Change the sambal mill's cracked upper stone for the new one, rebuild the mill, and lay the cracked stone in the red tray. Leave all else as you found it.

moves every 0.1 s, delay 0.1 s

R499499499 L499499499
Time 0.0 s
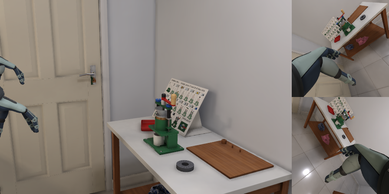C514 R404575444500600500579500561081t513490603i518589604m503590605r489590602e373535365 L359558534499600500421499439080t513510603i518411604m503411605r489410602e280529500

hold
Li501500500r500509501
R499500500 L499500500m501500500r500536496
Li502500500m502500500r502554473
Lr502543457
Lr502520463
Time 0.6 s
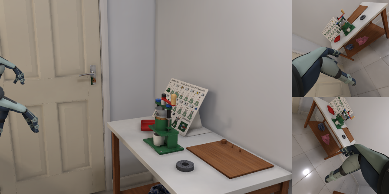C514 R404575444500600500579500561081t513490603i518589604m503590605r489590602e373535365 L359558535499600500421499439080t513510603i519411604m504411605r489447596e280529500

hold
Lr500501494
Lr500500496
Lr500499496
Ri501500500r500491501
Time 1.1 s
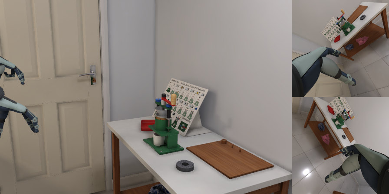C514 R404575444500600500579500561081t513490603i518589604m503590605r489590602e373535365 L359558535499600500421499439080t513511603i520411604m505411605r491467558e280529500

Rm501500500r500464495
Ri502500500m502500500r502447473
Rr502457456
Rr502481464
Rr501496482
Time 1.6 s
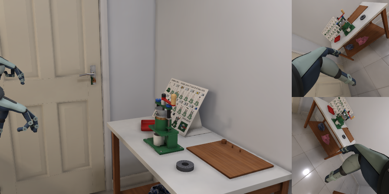C514 R404575444500600500579500561081t513490603i520589604m505590605r491537577e373535365 L359558535499600500421499439080t513511603i520411604m505411605r491466555e280529500

Rr500499494
Rr500500495
R499497499 L499498499
R499493499r500501498e501494501 L499493499e501494500
R499486499e501487501 L498486499e500487501
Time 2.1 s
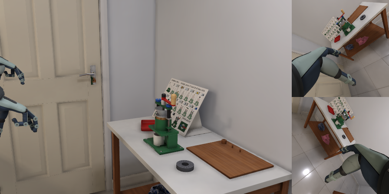C514 R404575444500600500579500561081t513489603i520589604m505590605r491533556e373535365 L359557535499600500421499439080t513511603i520411604m505411605r491466555e280529500

R499480500e501481501 L498480499e501481501
R499476500e499478502 L499476500e504479498
R499473500e498476502 L499472500e506478496
R499475499e499478502 L499475499e504478498
R499477499e501479501 L499478499e501479500
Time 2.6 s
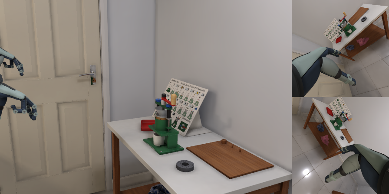C514 R404564444500600500579500561081t513489603i520589604m505590605r491534556e372525366 L359547535499600500421499439080t513511603i520411604m505411605r491466555e281520499

R499479500e501479501 L499479500e501479501
R499479500e501479501 L499479500e501479501
R499478499e501479501 L499479500e501479501
R499477499e500478501 L499477499e502479500
R499478499e500478501 L498477499e502479500
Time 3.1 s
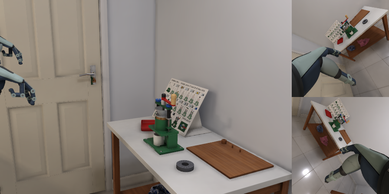C514 R404552444500600500579500561081t513489603i520589604m505590605r491534556e372513366 L359535535499600500421499439080t513511603i520411604m505411605r491466555e281508499

R498478500e500479501 L499478499e502479500
R498479500e501479501 L499479499e501479501
R499478500e501479501 L499479499e501479501
R499479499e501479501 L498479500e501479501
R499483499e503481500 L498482500e499480504
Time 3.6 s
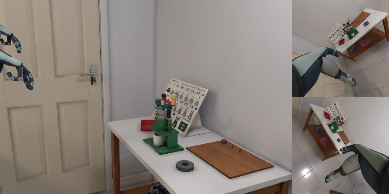C514 R404541444500600500579500561081t513489603i520589604m505590605r491534556e372502366 L359524534499600500421499439080t513511603i520411604m505411605r491466555e281497499

R499489499e503485500 L499488499e498485505
Re502493501
hold
R499499500
hold
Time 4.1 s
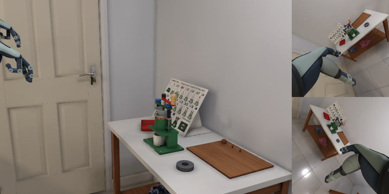C514 R404536444500600500579500561081t513489603i520589604m505590605r491534556e373496365 L359519534499600500421499439080t513511603i520411604m505411605r491466555e280491500

hold
hold
B503501499
R499499499 B507502499
B512503498
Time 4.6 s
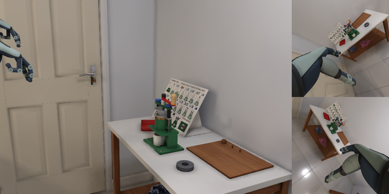C514 R404536444500600500579500561081t513489603i520589604m505590605r491534556e373496365 L359519534499600500421499439080t513511603i520411604m505411605r491466555e280491500

B516505497
B521506495
B525507494
B530508494
B534510493
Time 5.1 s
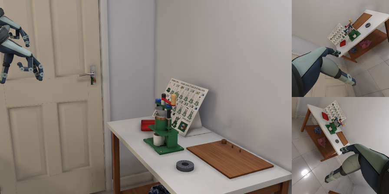C514 R410536450500600500580500560081t513489603i520589604m505590605r491534556e378496372 L367519541499600500420499440080t513511603i520411604m505411605r491466555e288491508

B538511492
L499500501 B541511492
B544512491
B548513490
B551514489
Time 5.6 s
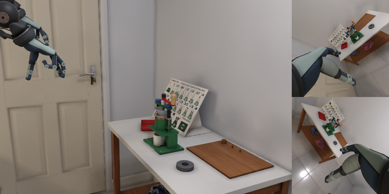C514 R424536464500600500582500558081t513489603i520589604m505590605r491534556e390496386 L383519556499600500418499442080t513511603i520411604m505411605r491466555e303491525

B553515489
B555516489
B558516488
B560516488
B561516488
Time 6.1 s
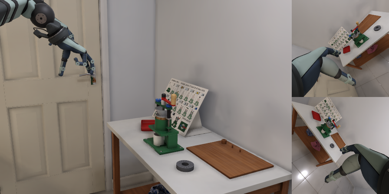C514 R444536481500600500584500554081t513489603i520589604m505590605r491534556e406496405 L406519575499600500416499446080t513511603i520411604m505411605r491466555e325491547

B561517487
B561517487
B561517487
B561517488
B561517487
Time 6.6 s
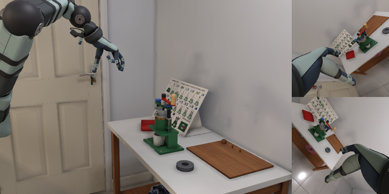C514 R467536501500600500586500551081t513489603i520589604m505590605r491534556e426496426 L435519596499600500414499450080t513511603i520411604m505411605r491466555e352491572

B561517487
B559516488
B558516488
B555515489
B553515489
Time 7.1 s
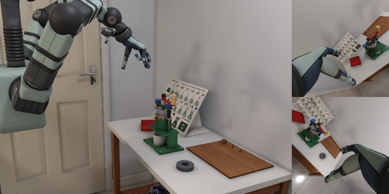C514 R491536518500600500589500546081t513489603i520589604m505590605r491534556e446496446 L463519615499600500411499454080t513511603i520411604m505411605r491466555e379491595

B551514490
B548513490
B544512491
B540511491
B537510492
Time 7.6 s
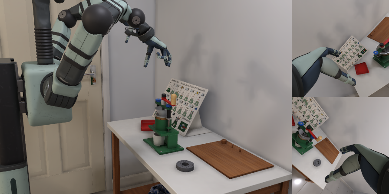C514 R512536532500600500590500543081t513489603i520589604m505590605r491534556e464496461 L487519630499600500410499457080t513511603i520411604m505411605r491466555e402491613

B533509493
B529509494
B525507495
B520506496
B516504497
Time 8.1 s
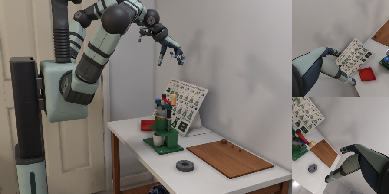C514 R525536540500600500591500541081t513489603i520589604m505590605r491534556e475496471 L503519639499600500409499459080t513511603i520411604m505411605r491466555e418491624

B511503498
B506502499
hold
hold
hold
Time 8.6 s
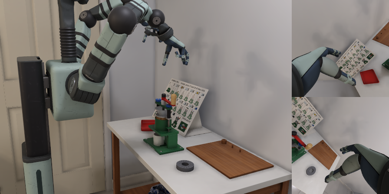C514 R529536543500600500592500540081t513489603i520589604m505590605r491534556e479496474 L507519642499600500408499460080t513511603i520411604m505411605r491466555e422491627

hold
hold
hold
hold
hold
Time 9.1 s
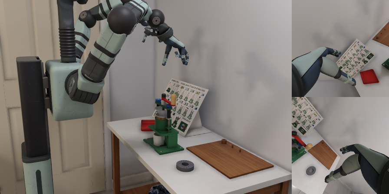C514 R529536543500600500592500540081t513489603i520589604m505590605r491534556e479496474 L507519642499600500408499460080t513511603i520411604m505411605r491466555e422491627

L501501488500502500500t500499500i500504501m500501500
L506503476500505500500t500496501i500507501m500504500e501497493
L511506463500508500500t500493501i500510501m500508500
L513507454500510500500t500490501i500510500m500510500
L515508450500511500500t500489500i500510500m500511500
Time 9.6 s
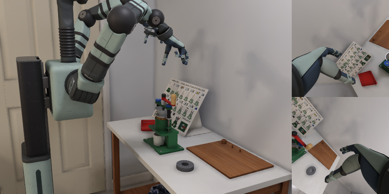C514 R529536543500600500592500540081t513489603i520589604m505590605r491534556e479496474 L510520633499600500406499466077t513507604i520419606m505415605r491466555e423490625

L515509449500512499500t500489500i500510500m500511500
L514515451500512499500t500489500i500511500m500511500
L513521454500513499500t500489500i500504500m500511500
L511530461499514500500t500495500i500504500m500505500
L509539468499514500500t500496500i500503500m500505500
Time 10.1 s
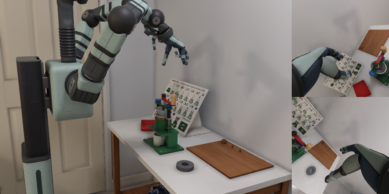C514 R529536543500600500592500540081t513489603i520589604m505590605r491534556e479496474 L518527607500600501401500487044t513490605i520434606m505432605r491466555e428490621

L506546479500513500500t500501500i500501500m500501500
L503550488500513499500t500488498i500506499m500507498r500500499e513520525
L500553495499513499500t500499500i500501500m500501500r501500500
L499553500499512500500t500497500i500502500m500502500r501500500
L499551501500511500500t500503501i500498500m500498501r500500501
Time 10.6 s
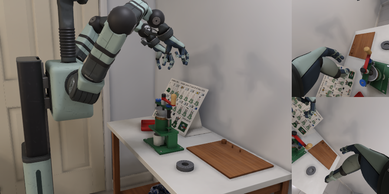C514 R529536543500600500592500540081t513489603i520589604m505590605r491534556e479496474 L521552596500600500401500512030t513482604i520438605m505439604r492466555e435499631

L499549500500510499500i500499500
L498539499500507499500t500501500
L498528500500503500500
L499514500
L499504500
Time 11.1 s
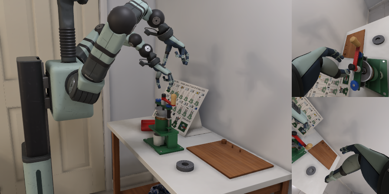C514 R529536543500600500592500540081t513489603i520589604m505590605r491534556e479496474 L521575596500600500403500526035t513484605i520437605m505437605r492466556e440508638

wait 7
L498499500
hold
L498499500
hold
hold
L498508500500501500500
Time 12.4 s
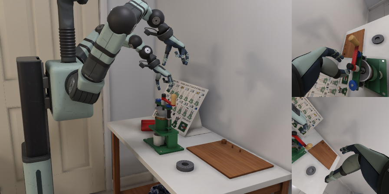C514 R529536543500600500592500540081t513489603i520589604m505590605r491534556e479496474 L521576596500600500403500526035t513484604i520437605m505437605r492466556e440508639

L497517500t500498500i500502500m500502500
L497520500t500495500i500505500m500505500
L499516500i500505500m500505500e507511505
L499510500500501500500t500495500i500505500m500505500
Lt500496500i500505500m500505500
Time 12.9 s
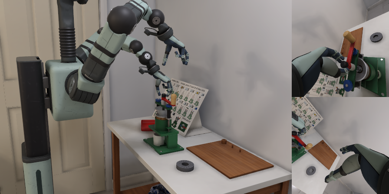C514 R529536543500600500592500540081t513489603i520589604m505590605r491534556e479496474 L521584596500600500404500527026t513480604i520441605m505442605r492466556e442511640

L499500500500500500500t500496500i500505500m500505500
L499499500500498500500t500496500i500505500m500505500
L499499500500499500500t500496500i500505500m500505500
Lt500501500m500500499
Lt501489497i499505498m500505497r500500499
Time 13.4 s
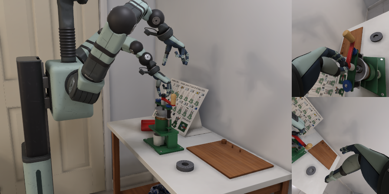C514 R529536543500600500592500540081t513489603i520589604m505590605r491534556e479496474 L521584596500600500404500527017t513477605i520448606m505447606r492466556e443512641

Lt502478492i498509496m500510495r500500497
Lt503474490i498511496m499512495
L498499500t502480493i499509497m499510496
Lt502481493r500500498
Lr500500498
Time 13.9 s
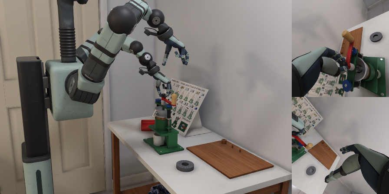C514 R529536543500600500592500540081t513489603i520589604m505590605r491534556e479496474 L521584596500600500404500527013t513474604i520448605m505447605r492466553e443512641

R499500501500499500500t500502501i500496501m500498500 Lr500500498
R499501505500496500500t500505501i500492501m500495500 L499497500
R499502509500492500500t500508501i500490501m500492500 L499496500r500500498
R500503514501488500500t500510501i500490500m500490500 L499494500
R500503518501484499500t500510500i500490500m500489500 L499493500t502479492i498511496m500511496r500499498
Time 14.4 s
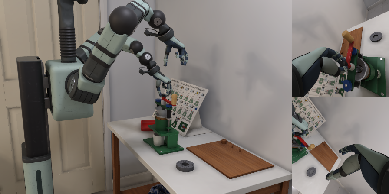C514 R529537546500600500588500548073t513496604i520579606m505583605r491534556e480496474 L521584596499600500404499527013t513474604i521448605m505447605r492466550e442512641

R500504521501482499500t500511500i500489500m500489500 L499493499t502476490i497513495m500512495r500499498
R500504521501481500500t500511500i500496500m500489500 L498494500t502475489m500513494
R501505522502481500500t500505500i500496500m500495500 L498496500r500499499
R501505522502481500500t500504500m500496500 L499496501r500499499
R501505521501482500500 L499496500
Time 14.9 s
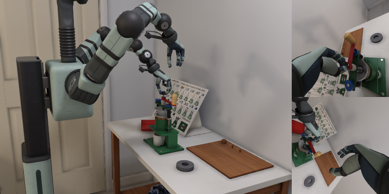C514 R530539557501600502568498574047t513510605i520569606m505569605r491534556e485499476 L521581596500600500404500527013t513474604i520448605m505447605r492465548e442511640

R501505521501482499500t500512499i500494500m500493499r500500498 L499495500
R500506520502481499500t500501500i500499500m500499500r501500500 L498494500
R500507518502481500500r500500501 L497492501
R500508516501482500500r500500501 L494488505
R500510515501482500500t500498500 L489485512
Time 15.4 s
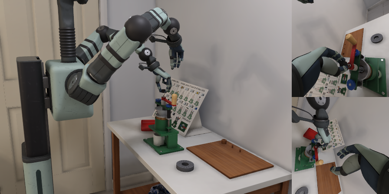C514 R531543567500600504539496592040t513513605i520566606m505566605r492534556e491502480 L520578597500600500404500527013t513474604i520448605m505447605r492464547e441510640

R499512512501482500500 L479492525
R499514510501481499500 L469503536500499500500
R499515508501481499500 L465509542
R499517507501481500500 L465511541500499500500
R500519503502482500500 L466517538500499500500e465521529
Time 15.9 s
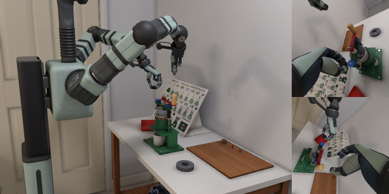C514 R532550573499600505506495600042t513512605i520566606m505567605r492534556e497506485 L507577613500600500403500526013t513474604i520448605m505447605r492464547e427510650

R500521500502482500500 L467523533500498500500
R500521499501482500500 L469532526500498501500
R499522499501482500500 L472539518
R499521499501482500500 L476546509500499501500
R499520499501483500500 L481549501500498500500
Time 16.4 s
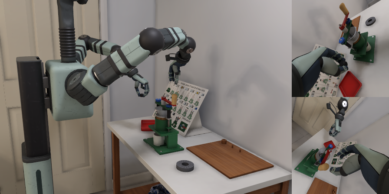C514 R532562574497600507472493596042t513512605i520566606m505567605r492534556e502512488 L492594627500600500403500523013t513474604i520448605m505447605r492464547e410522663

R499519499501488500500 L484551496
R499517499500494500500e507511505 L485551493500499500500e508527508
R499510498 L486551492500499501500e510528507
R499503499 L486551493500498500500
L486551494
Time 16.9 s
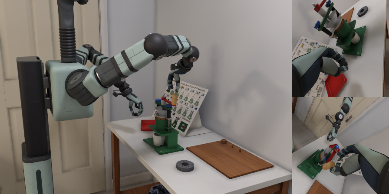C514 R532570574496600506458493591042t513512605i520566606m505567605r492534556e505516492 L484621625499600499402499521013t513474604i520448605m505447605r492464547e411536668

L486550494501499500500t502474489i498514494m499514493
R499499499 L489543495
L493535496500499500500
L496529498
L498522499
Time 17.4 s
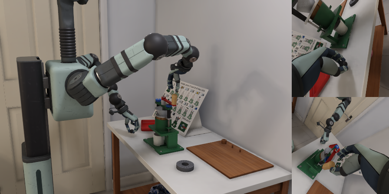C514 R532570574496600506458493591042t513512605i520566606m505567605r492534556e505516492 L478644623499600500402499518013t513474604i520449605m504448605r492464547e416549670

L499513499
hold
hold
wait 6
R498499498 L500499499
hold
